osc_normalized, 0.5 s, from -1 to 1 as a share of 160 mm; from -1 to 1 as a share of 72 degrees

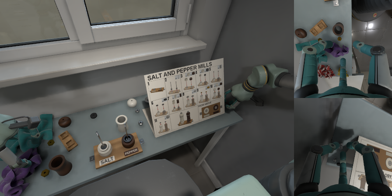R 417 -638 46, 27 0 -96, 16 99 5, 22, tips 0 -19 146, 16 10 147, -16 10 147. L 374 237 215, 1 0 -100, -92 -40 0, 60, tips 0 38 147, 33 -19 147, -33 -19 146. Base. Head -21 44. Camera 101 -31 584, 67 -26 -70, -36 -93 0

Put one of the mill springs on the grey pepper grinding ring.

[0.114, -0.004, -0.110, -0.031, 0.002, 0.089, 0.69, 0.000, 0.000, 0.000, 0.000, 0.000, 0.000, 0.000, 0.000, 0.000, 0.000, 0.000, 0.000, 0.000, 0.000, 0.000, 0.16, 0.000, 0.000, 0.000, 0.000, 0.000, 0.000, 0.000, 0.000, 0.000, 0.000, 0.000, 0.000, 0.000, 0.000]
